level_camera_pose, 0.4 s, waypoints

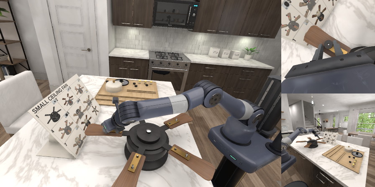R -118 471 511, -44 77 46, 72 -1 70, 35. Base. Camera 614, 3 47 88, 100 -7 0
R471618378456577546572499570035 B500500500

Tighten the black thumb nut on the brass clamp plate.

R472618379438577512519500598037
